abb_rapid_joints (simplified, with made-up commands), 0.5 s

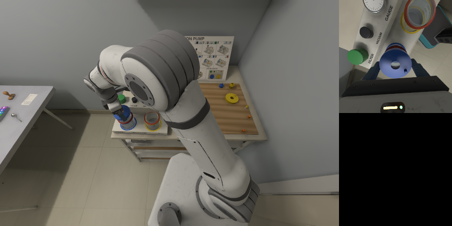R joints -73 34 94 -5 54 116, 242 532 160, 5 -5 -100, -65 -76 1, 85. Torso joints 530. Base. Head 20 57. Camera -11 175 717, 51 19 -84, 35 -94 0
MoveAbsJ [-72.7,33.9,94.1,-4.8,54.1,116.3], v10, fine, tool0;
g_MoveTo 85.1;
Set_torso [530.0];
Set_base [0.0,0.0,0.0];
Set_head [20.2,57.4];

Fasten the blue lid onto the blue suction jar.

MoveAbsJ [-74.4,36.6,92.9,-9.4,55.2,120.9], v40, fine, tool0;
g_MoveTo 75.1;
